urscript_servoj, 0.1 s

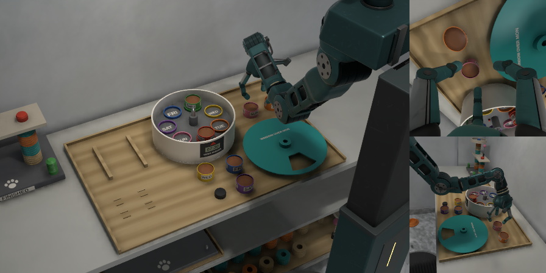R joints 19 29 80 -27 -82 -141, 529 -203 109, -7 2 -100, -48 88 5, 68, tips 0 -42 153, 37 21 152, -37 21 152. Torso joints 719. Base. Camera -566 960 1333, 57 -48 -67, -64 -77 0
servoj([0.3237, 0.5075, 1.3915, -0.4634, -1.4346, -2.4581])
rq_move(138)
set_thumb([0.000, -0.042, 0.153])
set_index([0.037, 0.021, 0.152])
set_middle([-0.037, 0.021, 0.152])
set_torso([0.719])
set_base([0.000, 0.000, 0.0000])

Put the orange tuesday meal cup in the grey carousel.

servoj([0.3837, 0.5861, 1.1686, -0.5524, -1.3402, -2.2956])
set_thumb([0.000, -0.042, 0.152])
set_base([0.000, 0.000, -0.0006])
